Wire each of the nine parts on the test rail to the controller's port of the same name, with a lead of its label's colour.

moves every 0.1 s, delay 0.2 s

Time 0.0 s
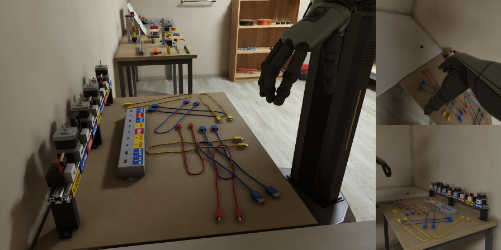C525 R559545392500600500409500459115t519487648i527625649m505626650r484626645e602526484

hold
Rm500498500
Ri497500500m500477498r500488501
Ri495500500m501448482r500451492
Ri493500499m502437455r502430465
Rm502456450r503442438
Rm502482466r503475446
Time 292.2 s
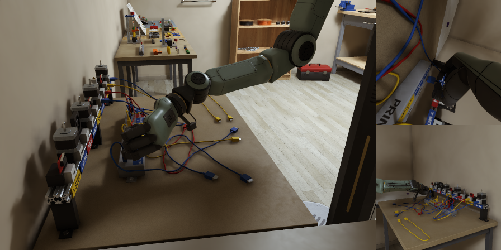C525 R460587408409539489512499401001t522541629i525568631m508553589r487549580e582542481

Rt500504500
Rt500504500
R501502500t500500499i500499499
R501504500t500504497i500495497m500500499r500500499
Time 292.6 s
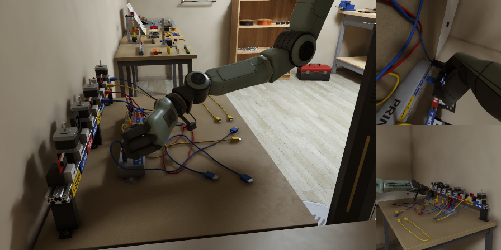C525 R460587408409539489512499401000t522545629i526563631m508553589r487549580e582542481

R501505501m500500498r500500498
R501505501t501505498i501494497m500500497r500500497
R502506502r500500497
R502508502t501506497i501493496m500500498
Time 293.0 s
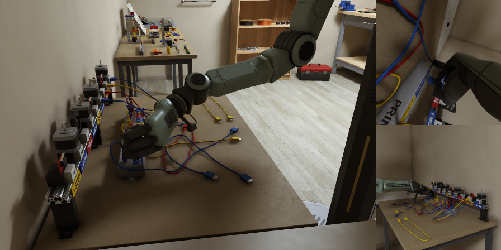C525 R460588408409539489512499401000t522545629i525563631m508553588r487549579e582542481

R502510502m500500498
R501512502t502507497i502492496r500500499
R501513502
R501512501t502508496i502491495m500500499
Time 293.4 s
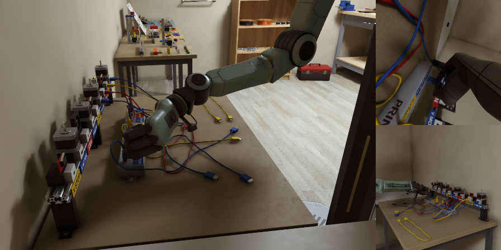C525 R460588409408538488512499401000t522545629i525563631m508553586r487549576e582542481

hold
Rt501510495i501490494r500501499
hold
R501511501t502511495i502489494m500500499
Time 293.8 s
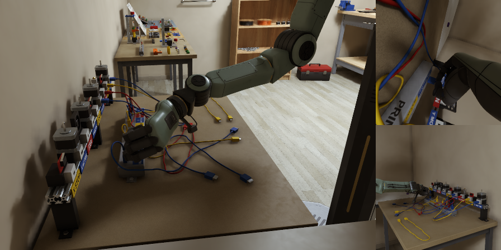C525 R460589409408538488512498401000t522545629i525563631m508553584r487549575e582542481

hold
Rt502512494i502488493r500500499
R501511501t501509495i501490494
R501506501t500503498i500496498
R500501500t499500500i499500500r500500501
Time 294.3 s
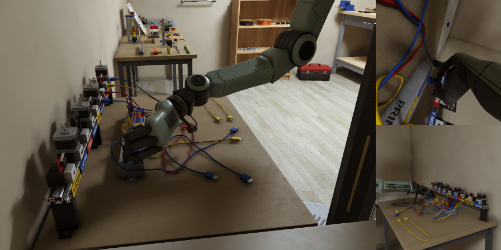C525 R460589409408538488512498401000t523545629i527563631m508553583r487550574e582542481

R499498500t500499500i500501500
R500498500t500499500i500502500
R502496500t500498500i500502500
R506495500t500496500i499505500m500500502r500500501
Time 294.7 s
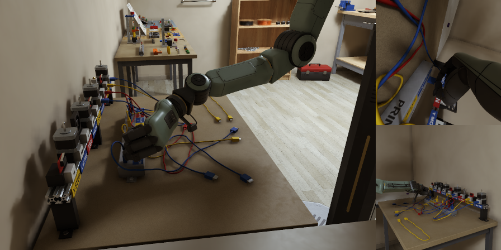C525 R460589409409539489512499401000t522545629i525564631m508553583r487550575e582542481

R511492501t501494500i499508500m500500504r500499503
R516489502t500491500i498510499m500500505r500499504
R520483502t500493500i499508500
R521480503t500497500i499505500r500500502
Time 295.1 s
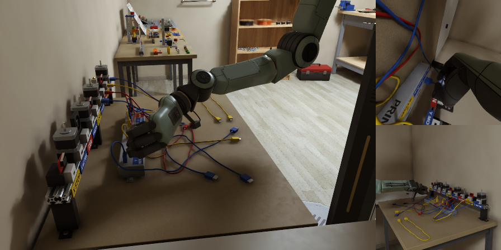C525 R464586409409539489512499401003t522540629i525571631m508553586r487549577e585543482

R516484502m499500501
R509491501t500501500
R504496501m500500501
hold
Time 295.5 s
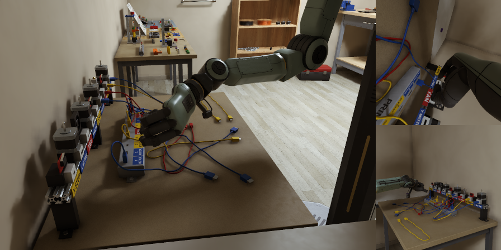C525 R472579410409539489512499401011t522535629i523577631m508553589r487549579e594546486

R501500500
hold
R500500500
hold
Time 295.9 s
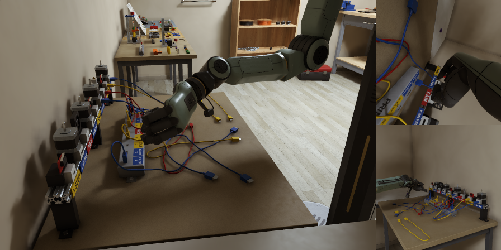C525 R472578410409539489512499401010t522536629i523577631m508553590r487549579e595546486

R500500500t500499500i500501500
R503501500499500497500
R506503500498501493500
R508504500496503487500
R511505499495505483500
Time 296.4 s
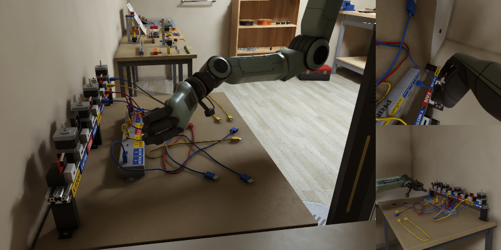C525 R473578410410542488512498401011t522535629i523578631m508553590r487549579e595546486

R513506500494506479500
R515507501493507475500
R515508501493509473500
R516508500493510473500
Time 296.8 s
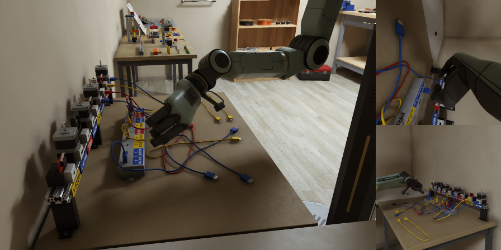C525 R479582410424565490502488401012t522535629i523578631m508553590r487549579e595546486

R516508500494510473500
R515509500494510473500
R516509499494510472500
R517508498494509472500
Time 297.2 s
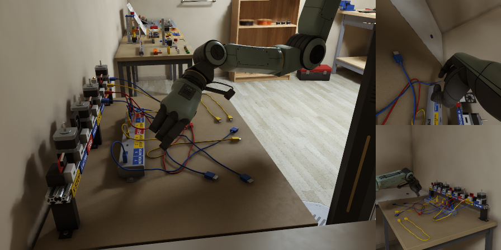C525 R487587411455589492481482404012t522535629i523578631m508553590r487549579e592545485

R518509496494507472500
R518511494494506472500
R518513494495505473500
R516514495496505475500
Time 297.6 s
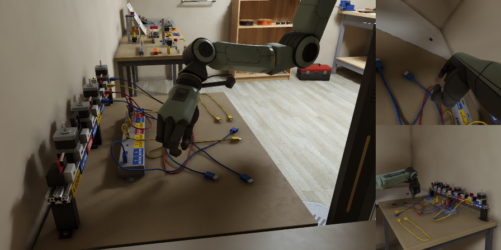C525 R497591409495599487462486409012t522535629i523578631m508553590r487549579e586543483

R513513496498505480500
R510511498499504485500
R507507499499502491500
R504503499500501495500
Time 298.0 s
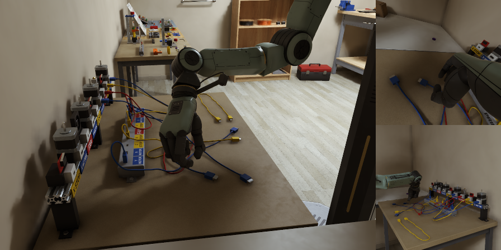C525 R505597407527594482452497413012t522535629i523578631m508553590r487549579e579541481

R501501499500500498500
R500500500
hold
R500500500
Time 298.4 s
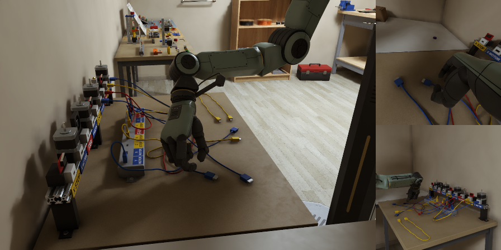C525 R507599407534592481451500413012t522535629i523578631m508553590r487549579e577540480

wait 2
R505502497
R510504495
R512506494
R511506494500501499500
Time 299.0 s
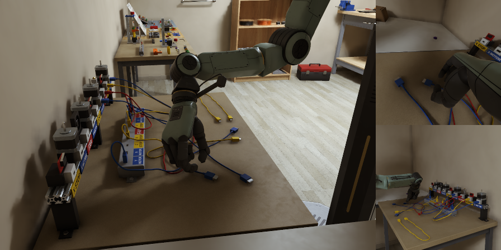C525 R508599406534592481451500413012t522535629i523578631m508553590r487549579e578540480

R507509495
R504513497t500502500i500498500
R502511499t500505500i500495500
R501505500
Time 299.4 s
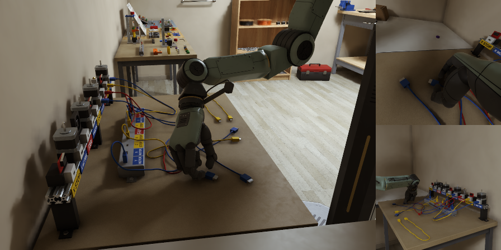C525 R512603403534592481450500414012t522535629i523578631m508553590r487549579e581541480

Ri501495500
Ri501495500
R500501500t501504497i502492496m500500498r500500499
Rt502513492i503486491m500499496r500500496
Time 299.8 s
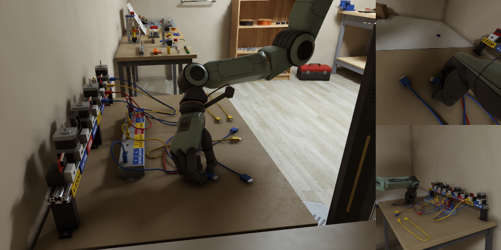C525 R512605403534592480450500414005t522539629i524573631m508553590r487549579e581541480

Rt503520488i504481487
Rm500500496r500500496
Rt503522489i504479488m500500496r500500497
Rm500500496r500500497
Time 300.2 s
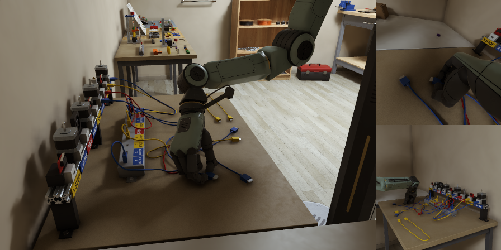C525 R512605403534592480450500414003t523539628i524571630m508552586r487549576e581541480

Rm500500496r500501497
hold
R500499501m500500496r500501497
R500495505499499502500
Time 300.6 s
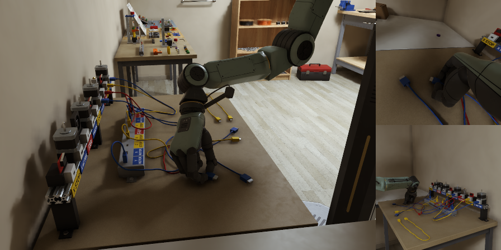C525 R512605403534592480450500414003t523540628i524571631m508552580r487549572e581541480

R500489510498498505500m500501497r500501497
R501482518498496508500
R501477527497494512500
R500476538495491518500
